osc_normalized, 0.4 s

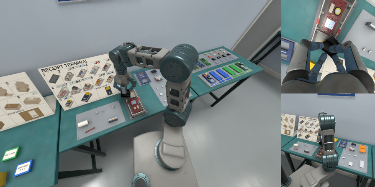R 445 236 105, 0 0 -100, 2 100 0, 45, tips 0 -31 157, 17 0 152, 0 33 157, -17 0 152. Base. Camera 13 159 637, 59 -4 -81, -6 -100 0

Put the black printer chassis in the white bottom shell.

[0.108, -0.125, -0.041, 0.003, -0.001, 0.463, 0.63, 0.000, 0.000, 0.000, 0.000, 0.000, 0.000, 0.000, 0.000, 0.000, 0.000, 0.000, 0.000, 0.000, 0.000, 0.000]
